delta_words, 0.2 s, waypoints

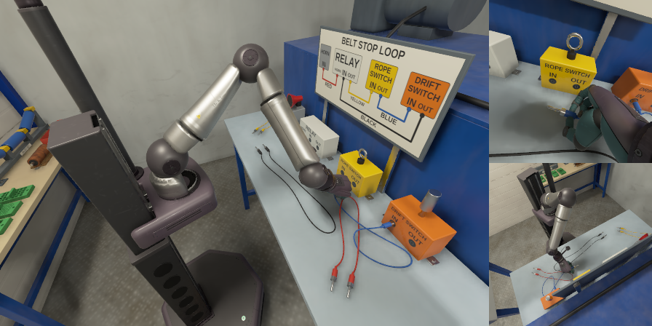R 249 616 565, -3 92 39, 100 -1 9, 2, tips 17 34 106, 18 57 108, 6 44 66, -10 40 59, -21 40 53. Base. Camera 652, -7 62 78, 99 11 0

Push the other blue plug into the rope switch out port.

R left 4 up 1 near 3 cw 18 close 1t501507496i501493496m500500497r500501498l500501498 B500500500
